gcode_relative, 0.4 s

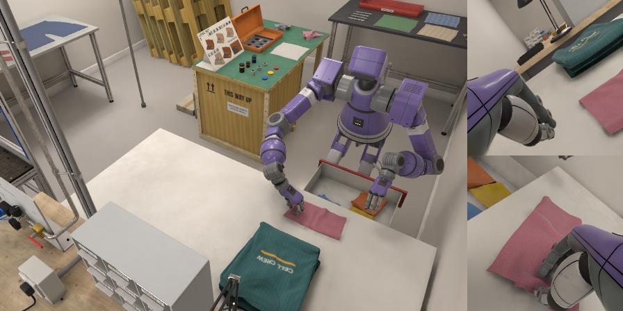R 574 -79 814, 0 1 -100, -5 100 1, 13, tips 16 36 122, 21 64 124, 4 65 124, -13 63 122. L 468 213 903, 37 0 -93, -93 1 -37, 0, tips 14 -43 124, 21 -52 126, 4 -51 125, -13 -51 122. Base. Camera 1580 288 2067, -62 -42 -67, -55 83 -2

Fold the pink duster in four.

T1 G91 G1 X-0.7 Y1.4 Z0.0 A0.0 B0.0 C0.0 S0.0
T1 M100 (thumb) 0.0 4.1 -0.9
T1 M100 (index) 0.0 -4.1 -0.8
T1 M100 (middle) -0.1 -3.9 -0.4
T1 M100 (ring) 0.0 -4.1 0.0
